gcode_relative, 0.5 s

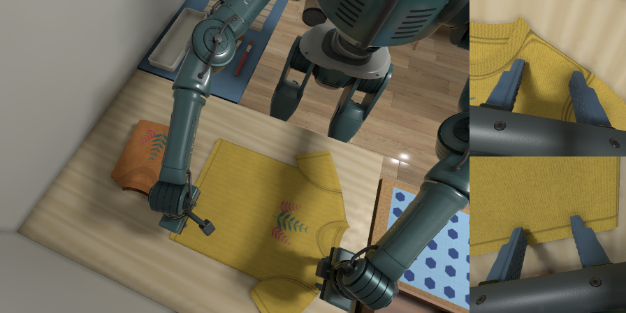R 632 -259 26, -1 -1 -100, 100 0 -1, 50. L 632 123 26, 0 1 -100, 100 1 0, 51. Base. Camera 678 -109 684, -35 -13 -93, -39 92 1

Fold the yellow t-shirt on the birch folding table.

T1 G91 G1 X0.0 Y0.2 Z-12.4
T2 G91 G1 X-0.1 Y0.2 Z-11.7
